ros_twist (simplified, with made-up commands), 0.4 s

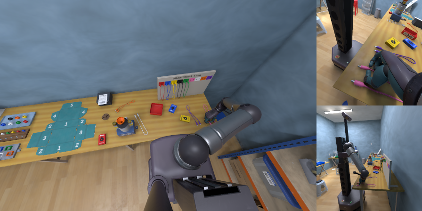R 319 -351 -4, -32 -4 -94, -12 99 0, 4, tips 19 34 106, 18 61 108, 6 44 74, -10 40 66, -22 40 60. Base. Camera 9 144 901, 51 -5 -86, -10 -99 0

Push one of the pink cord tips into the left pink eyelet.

twist: {linear: {x: 0.001, y: 0.001, z: -0.001}, angular: {x: 0.00, y: 0.00, z: 0.00}}
gripper: {position: 0.000}
thumb: {thumb_x: 0.002, thumb_y: 0.004, thumb_z: 0.000}
index: {index_x: 0.002, index_y: -0.014, index_z: 0.000}
middle: {middle_x: 0.000, middle_y: 0.000, middle_z: 0.000}
ring: {ring_x: 0.000, ring_y: 0.000, ring_z: 0.000}
little: {little_x: 0.000, little_y: 0.000, little_z: 0.000}
cmd_vel: {linear: {x: 0.000, y: 0.000}, angular: {z: 0.000}}
